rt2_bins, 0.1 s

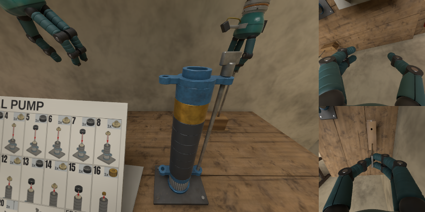R 607 -275 293, 1 1 -100, 100 -1 1, 2, tips 0 -9 145, 12 10 146, -12 10 146. L 502 242 333, 35 -15 -93, 37 93 -1, 74, tips 0 46 145, 12 -45 146, -12 -45 147. Base. Head 0 29. Camera 199 0 353, 88 0 -48, 0 -100 0

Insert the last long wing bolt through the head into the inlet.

0 128 128 128 128 128 128 255 128 134 123 128 122 124 128 123 124 128 128 128 128 128 128 104 128 128 128 128 128 128 128 128 128 128 128 128 128 128
